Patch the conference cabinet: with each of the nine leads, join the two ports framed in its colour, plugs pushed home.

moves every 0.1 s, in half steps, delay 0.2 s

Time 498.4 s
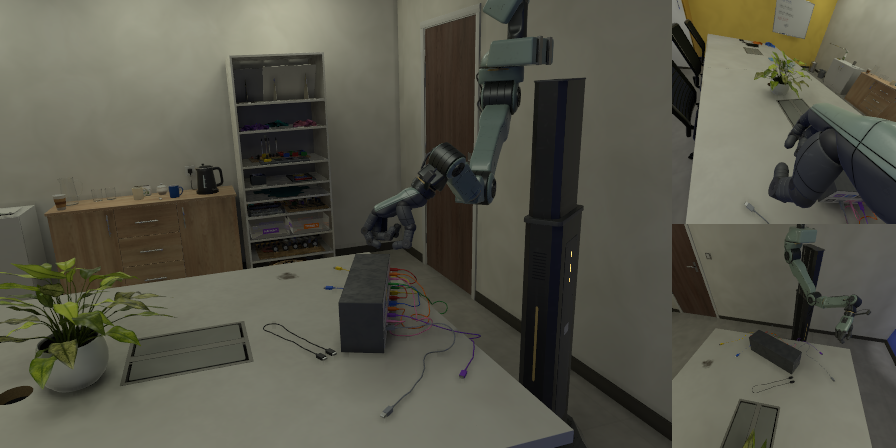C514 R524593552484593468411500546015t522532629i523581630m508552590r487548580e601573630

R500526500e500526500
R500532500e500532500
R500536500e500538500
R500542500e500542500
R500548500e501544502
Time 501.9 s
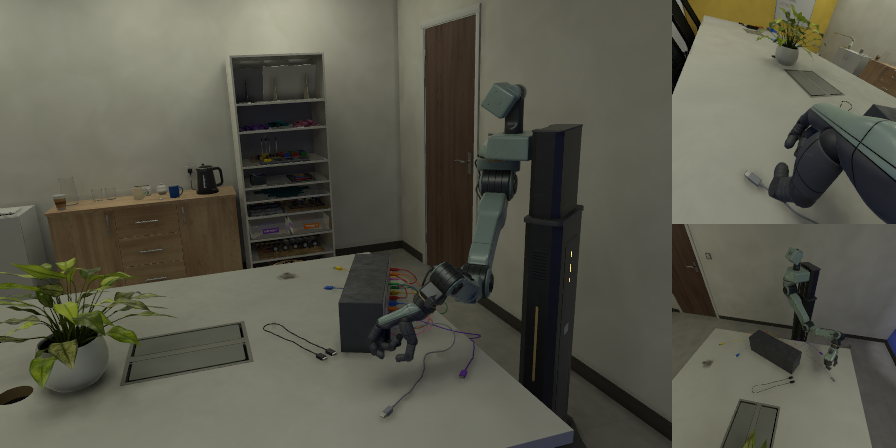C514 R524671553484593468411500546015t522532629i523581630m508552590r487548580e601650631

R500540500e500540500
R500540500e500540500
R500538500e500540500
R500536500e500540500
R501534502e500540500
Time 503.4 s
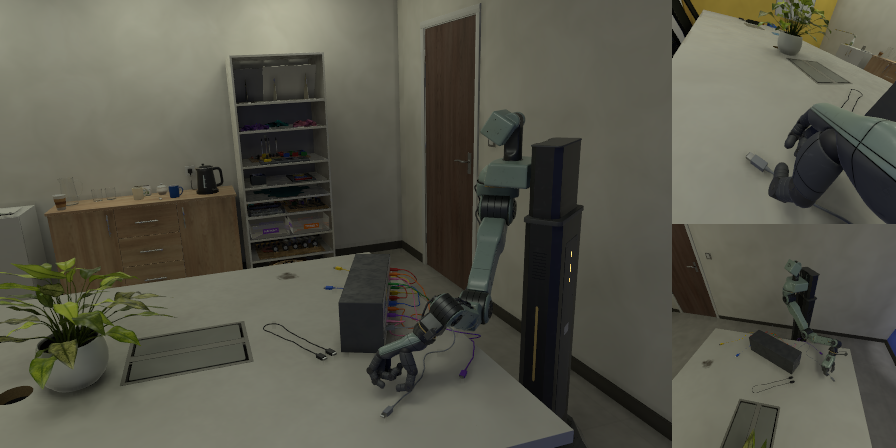C514 R523691550484593468411500545016t522532628i523581630m508552590r487548580e601669629

R492532465
R495538476
R499534488
R499522496
R500510500
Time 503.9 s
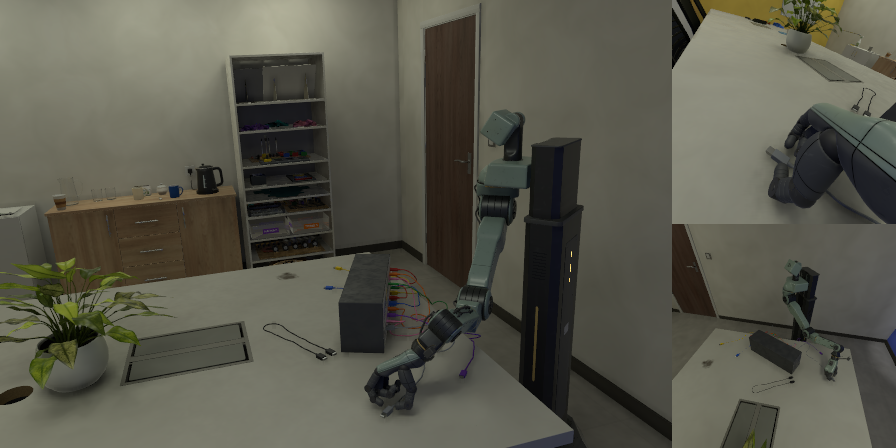C514 R521700543485594468410500543016t522531629i523581630m508552590r487548580e600664626

hold
hold
hold
R500504500
hold
R500504500
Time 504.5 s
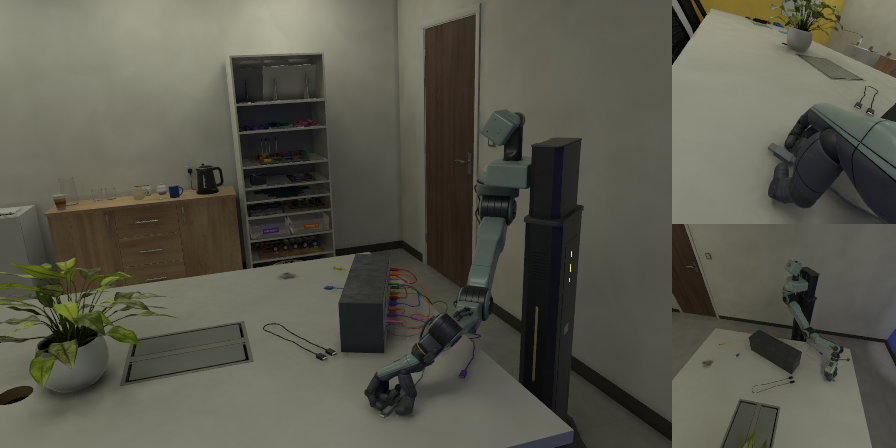C514 R521701543485593468410500543016t522531629i523581630m508552590r487548580e600665626

R500504500t500501500i500498500
Rt500505500i501495500
R501506502
Ri501495500
R500506500i500495500
Ri500495500
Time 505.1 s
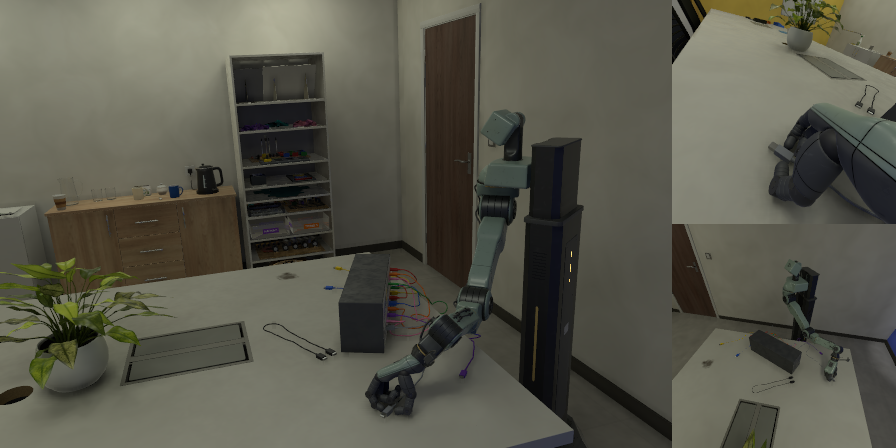C514 R521701543485593468410500543010t523535628i524577630m508552590r487548580e600665627

Rt499502501i500495501
Rt499503501i500495501
Rt500504500i501495500
Rt500499500i500499499
Rt500502499i501497498m500500498r500500498
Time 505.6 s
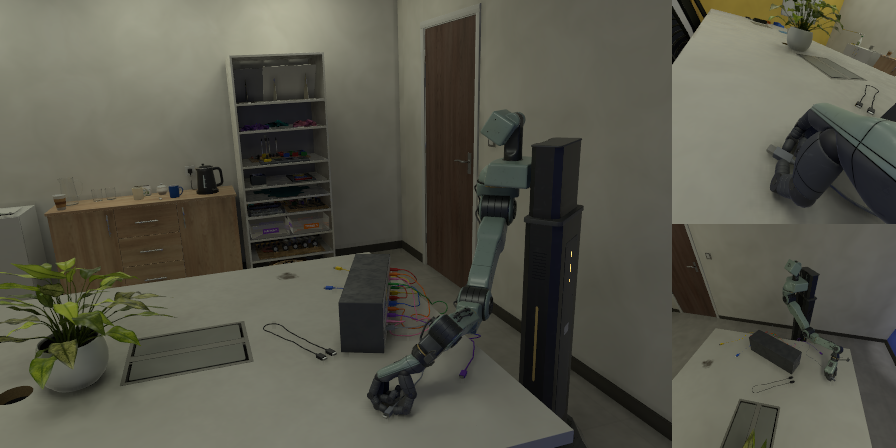C514 R521701543485593468410500543004t522538629i524570631m508552590r487548580e600665626

Rt500505498i501495497m500499496r500500496
Rt500506498i501494497
Rt500507498i501493497m500500496r500500496
Rm500500496r500500497
Rm500500496r500500497
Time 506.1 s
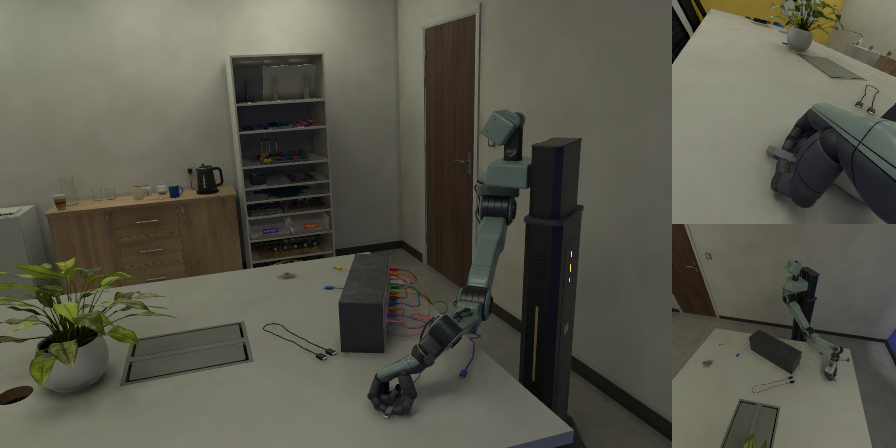C514 R521702543485593468410500543002t522539627i525569630m508552586r487548575e600665626

Rm500500496r500501497
R501504502
R501494502m500500496r500501497e501492502
R500478500e501476502
R500464500t501505498i501494497m500501497r500501497e500464500
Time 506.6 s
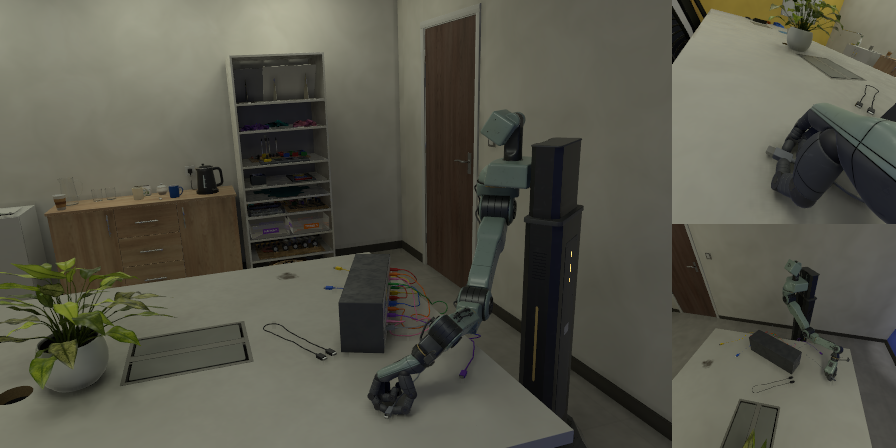C514 R521701543485593468410500543002t522539628i525568630m508552580r487549571e600664627

R500460500t501503499i500496498e501462502
R500470500t501502500i500497499m500502499r500501499e501468502
R500486500m500501500r500501501e501482502
Rm500500501
Rr500500501
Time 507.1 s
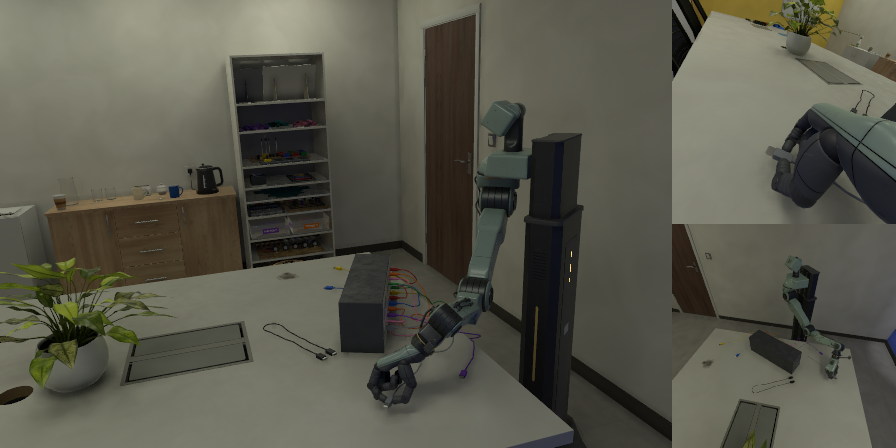C514 R521693543485593468410500543003t522539628i524569631m508554577r486551568e600656627

hold
hold
hold
R500498500
R500494500
R500488500e501488502
